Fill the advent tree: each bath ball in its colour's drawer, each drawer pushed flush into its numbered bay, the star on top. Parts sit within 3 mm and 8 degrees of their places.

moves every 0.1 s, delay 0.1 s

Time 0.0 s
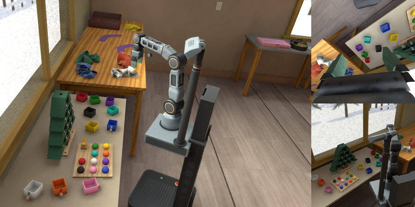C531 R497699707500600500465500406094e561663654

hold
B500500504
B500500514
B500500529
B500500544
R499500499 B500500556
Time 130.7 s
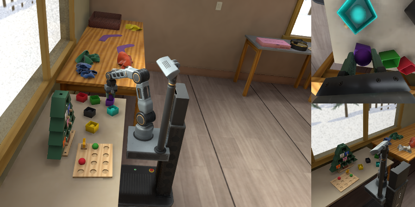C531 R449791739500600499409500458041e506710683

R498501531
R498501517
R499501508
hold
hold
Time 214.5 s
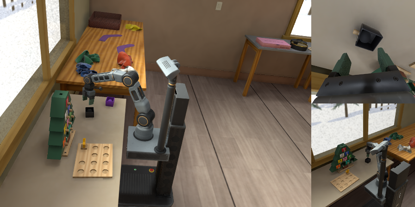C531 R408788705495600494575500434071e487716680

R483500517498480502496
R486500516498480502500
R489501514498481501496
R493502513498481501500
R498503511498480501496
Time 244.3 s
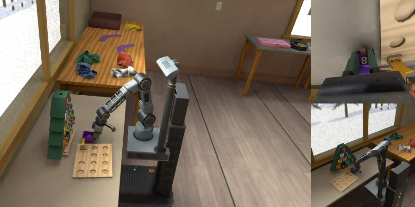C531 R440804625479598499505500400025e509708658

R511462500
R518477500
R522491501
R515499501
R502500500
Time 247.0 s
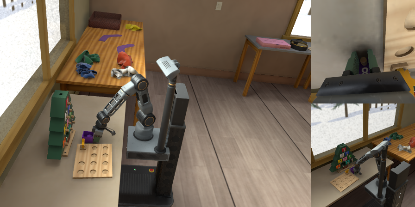C531 R440815625479598499504500400025e504709656

hold
hold
hold
hold
hold
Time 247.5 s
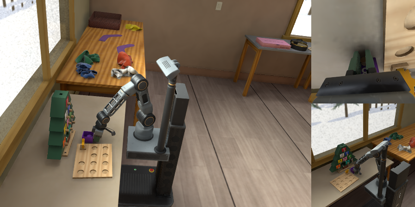C531 R440815625479598499504500400015e504709656

hold
R500490500
R500477500
R499463500
R498455499
R496452495
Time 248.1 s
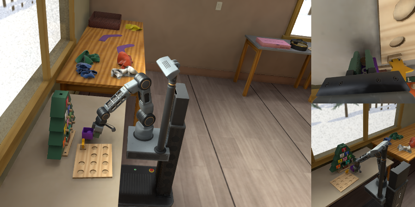C531 R440804625479598499504500400014e509707658

R493454490500501501500
R487466483500502503500
R482480475500502504500
R479496466500503505500
R479507461500504506500
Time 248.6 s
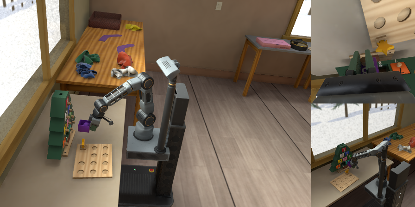C531 R434787616475597500501500400014e513707660

R484521463500504507500
R488529470500504506500
R488524481499503504500
R487515492500501502500
R489511498
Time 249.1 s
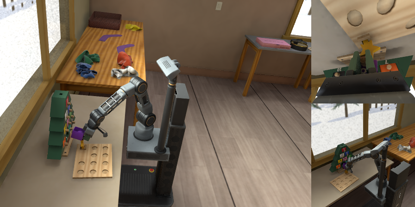C531 R427795601465594501494499400015e503711649

R494509499501500499500
hold
hold
hold
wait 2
R510506500
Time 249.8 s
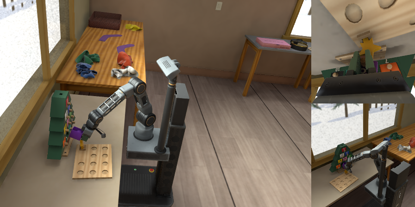C531 R424795601464593501494498400014e501711648

R517502500501499499500
R512491501501497500500
R499477504501496501500
R489463510501494502500
R490459516501493502500
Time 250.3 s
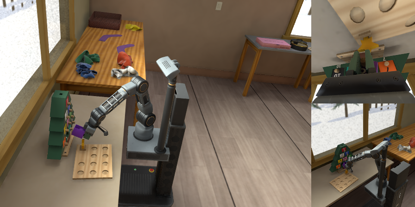C531 R427789602463593500498499400014e505710650

R501472526500493500500
R516491534500494496500
R528511537501496493500
R533523535501497492500
R533532533501499491500
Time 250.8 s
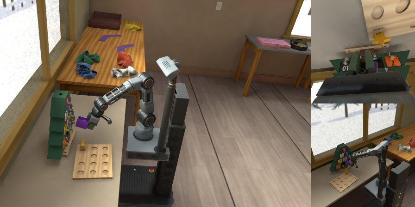C531 R433783617468595497509500400014e514707660

R530535529501501491500
R520534518501503492500
R511529507501503495500
R504523501501502497500
R502519500
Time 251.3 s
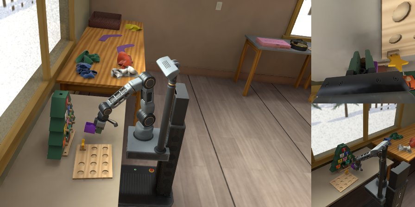C531 R443800627480598499506501400014e516706663

R500516500
R500516500
R500516500
R500516500
R500515500
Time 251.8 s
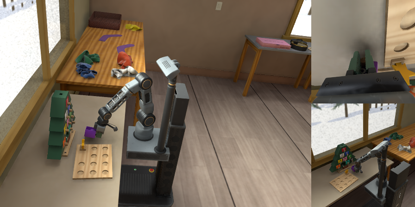C531 R443808627481598500506501400014e511707660

R501515501
R501515501
R501514500500500500511
R501510500
R500507501
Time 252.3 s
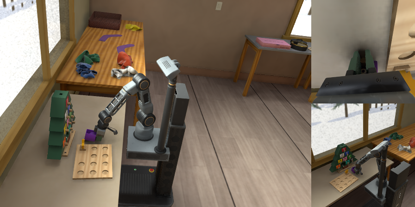C531 R443815627480598500506501400015e507708657

hold
hold
hold
hold
hold
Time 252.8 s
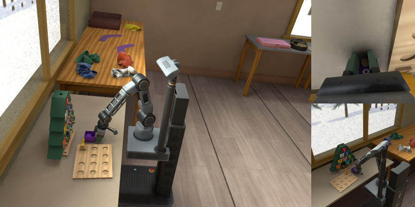C531 R443816628481598500506501400025e506708657

R500490499
R500475499
R502458499
R506451500
R515455499
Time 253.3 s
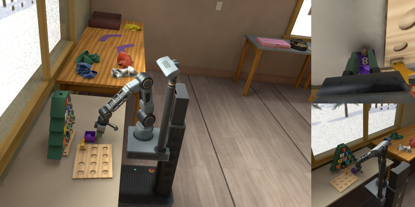C531 R444804627481598500506501400025e512707660

R525467500500501501500
R532483500
R530495500
R510500500499500500500
R488501500
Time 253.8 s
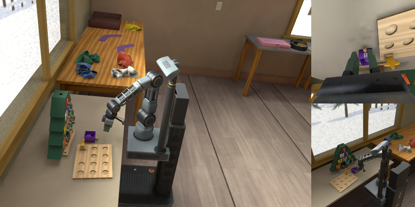C531 R457792628479598500505501400025e529706670

R475501499
R475500499500501501500
R484500500
R493500500
R498500500
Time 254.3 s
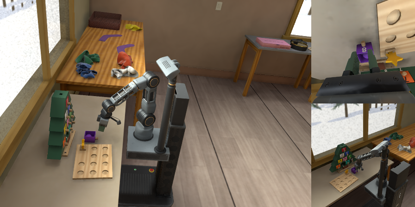C531 R447792627479598499504500400025e523706666

hold
hold
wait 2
R498509500500499500500
R496521500500498500500
R494534501500498499500
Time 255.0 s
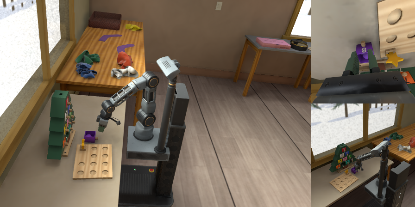C531 R447795627479598499505500400025e522706666

R493539501500498499500
R494537501500498500500
R495528500
R497521500500499500500
R498515500
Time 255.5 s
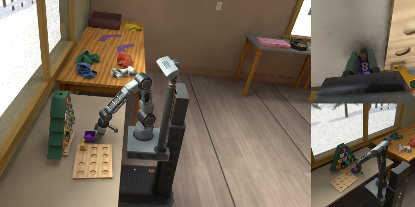C531 R444812627479598498508500400025e510707659

R499508500
hold
hold
R500500500500500500475
hold
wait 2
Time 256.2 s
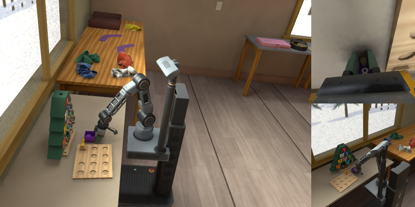C531 R443815627480598498509500400024e507708657

hold
hold
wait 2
R499488500
R499475500
R499460499
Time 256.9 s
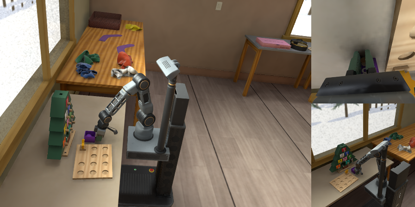C531 R443814627480598498509500400014e508708658

R497452498500500501500
R492449493500499502500
R486455488500499502500
R476470479500498503500
R469484471499498504500
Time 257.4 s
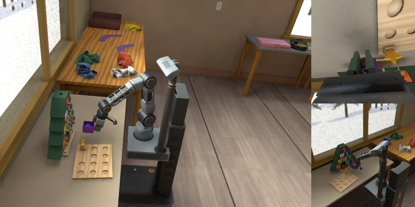C531 R440791624478597498510500400014e517706663

R468499466499497505500
R472508466499497506500
R484520473499497506500
R496528481499497506500
R496524490499497504500
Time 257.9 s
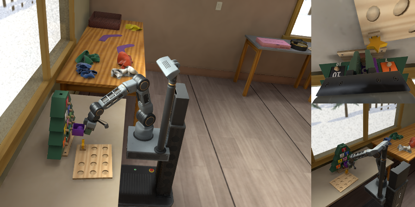C531 R427790608470595496514500401014e506709654

R491514495499498503500
R490506498
R495503499
hold
hold
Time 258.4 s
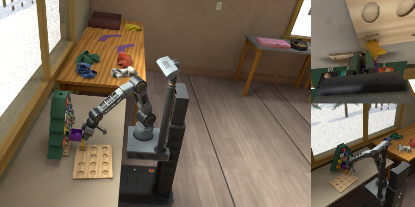C531 R424797605466594494517499401014e502710651

hold
hold
hold
hold
hold
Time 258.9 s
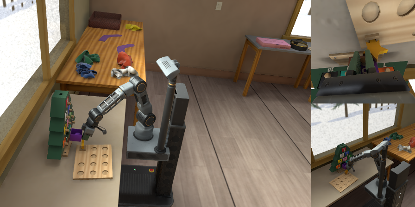C531 R424797605466594494517499401014e502710651

R496500500501500500500
R492500500
R491500499
R493500500
R495501502
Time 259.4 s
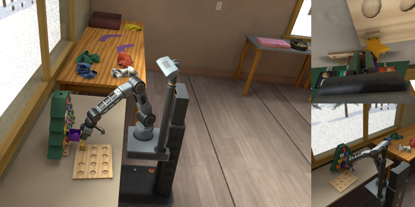C531 R421797605466594495517500401014e500711650

R495503503
R495502502
R494500501501501500500
R493499499501503498500
R493497498500504496500
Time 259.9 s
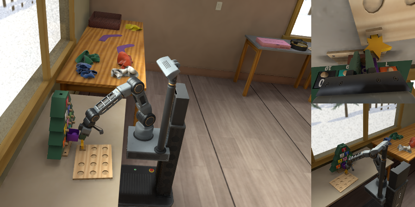C531 R418798605466594495517501401014e498712649

R496498498500503497500
hold
hold
hold
R491497497500505496500
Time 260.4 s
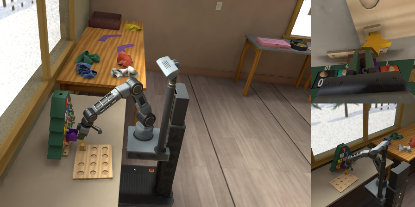C531 R417797604469595496514501401014e496713648

R482494493500509494511
R475494493500508501500
R476494497499504510500
R476492499499501516500
R476492500500500516500
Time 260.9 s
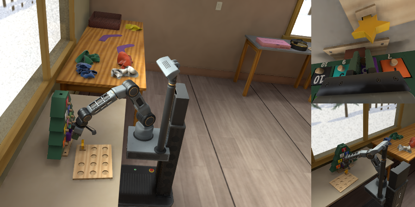C531 R407795602465594499504500400018e490716645

R483496499500499511500
R489499499
R494500500
R496500500
hold
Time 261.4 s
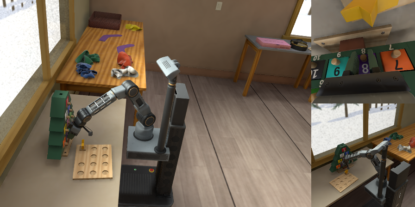C531 R401793601453589498505500400025e490717644

hold
R497500500
hold
hold
R509500501500501500500
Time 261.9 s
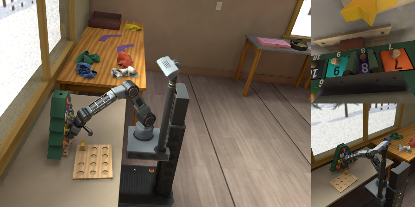C531 R401793601454589498505500400025e489717644

R520500501500502499503
R527499501500506496503
R524497501500510493503
R518496501499513490503
R514495502498514489500
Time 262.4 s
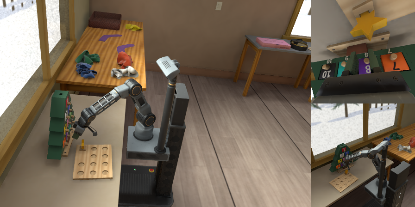C531 R411792602460591503494500400028e494714646

R511495502498515489500
R511495502498516489500
R511495502497516489500
R510495502496515489500
R510495502495515489500
